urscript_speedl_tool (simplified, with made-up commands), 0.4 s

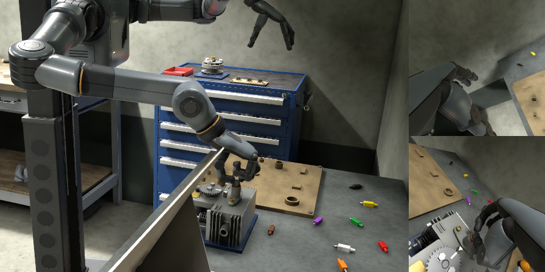R 91 412 904, 4 100 2, 100 -4 7, 1, tips 17 34 107, 25 59 108, 6 44 66, -13 40 59. L 211 160 1393, 0 100 0, -100 0 9, 96, tips 17 13 122, 29 -106 123, 6 -107 125, -18 -107 121. Base. Camera 522, 1 32 95, 100 -4 0

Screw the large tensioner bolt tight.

right: speedl(in_tool([-0.001, -0.005, -0.001, -0.04, -0.07, 1.72]), a=5)
right: rq_move(255)
right: set_thumb([0.002, 0.003, -0.001])
right: set_index([0.000, 0.000, 0.000])
right: set_middle([0.000, 0.001, -0.002])
right: set_ring([0.000, 0.003, -0.002])
left: speedl(in_tool([0.000, 0.000, 0.000, 0.00, 0.00, 0.00]), a=5)
left: rq_move(0)
left: set_thumb([0.000, 0.000, 0.000])
left: set_index([0.000, 0.000, 0.000])
left: set_middle([0.000, 0.000, 0.000])
left: set_ring([0.000, 0.000, 0.000])
set_base([0.000, 0.000, 0.000])
